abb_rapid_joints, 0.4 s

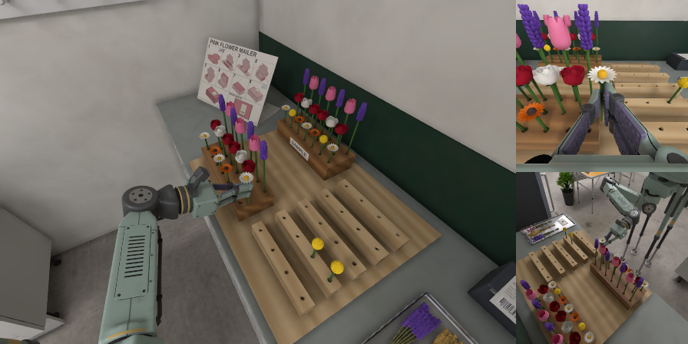R joints 49 109 -82 127 -141 77 91, 808 118 170, 94 1 -33, 1 -100 0, 5. Torso joints 591. Base. Camera 670 -238 645, 31 60 -74, 88 -48 -2
MoveAbsJ [48.7,109.4,-81.9,127.3,-141.0,77.3,91.4], vmax, fine, tool0;
g_MoveTo 4.8;
Set_torso [591.4];
Set_base [0.0,0.0,0.0];

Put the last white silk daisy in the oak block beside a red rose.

MoveAbsJ [44.4,109.8,-82.4,128.0,-140.8,81.5,93.8], vmax, fine, tool0;
g_MoveTo 5.2;
Set_base [0.1,0.0,0.0];
